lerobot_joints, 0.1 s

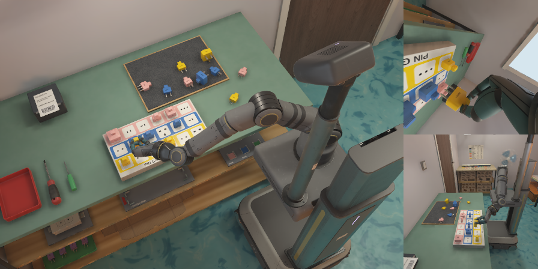R joints -70 47 8 80 64 -42 -129, 347 576 144, 94 1 -34, -1 100 0, 3, tips 13 26 104, 13 50 105, 4 34 54. Torso joints 486. Base. Camera -448 663 1415, 48 -21 -85, -44 -90 -3
{"j1.pos": -70.4, "j2.pos": 47.2, "j3.pos": 8.0, "j4.pos": 80.3, "j5.pos": 63.6, "j6.pos": -42.0, "j7.pos": -129.4, "grip.pos": 4, "thumb_x.pos": 13.4, "thumb_y.pos": 26.2, "thumb_z.pos": 104.0, "index_x.pos": 13.4, "index_y.pos": 50.0, "index_z.pos": 105.2, "middle_x.pos": 4.5, "middle_y.pos": 33.7, "middle_z.pos": 54.1, "t1.pos": 485.8, "forward.pos": 0.0, "left.pos": 0.0, "turn_left.pos": 0.0}

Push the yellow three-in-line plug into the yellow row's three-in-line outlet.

{"j1.pos": -70.6, "j2.pos": 47.6, "j3.pos": 7.9, "j4.pos": 80.2, "j5.pos": 63.3, "j6.pos": -42.2, "j7.pos": -129.0, "grip.pos": 0, "thumb_x.pos": 18.0, "thumb_y.pos": 57.8, "thumb_z.pos": 88.2, "index_x.pos": 19.9, "index_y.pos": 20.1, "index_z.pos": 88.5, "middle_x.pos": 4.3, "middle_y.pos": 33.6, "middle_z.pos": 54.1, "t1.pos": 485.8, "forward.pos": 0.0, "left.pos": 0.0, "turn_left.pos": 0.0}
